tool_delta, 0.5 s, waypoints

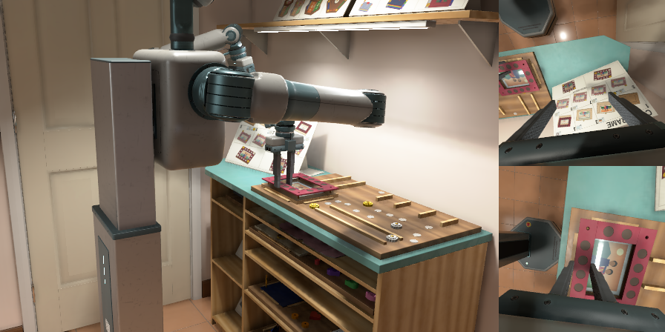R 124 464 1574, 0 100 0, 87 0 50, 39. L 3 211 1918, 26 95 14, -49 0 87, 128. Base. Camera 524, 0 25 97, 100 -2 0

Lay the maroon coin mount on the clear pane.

R501500506500500500490 L500500500 B500500500
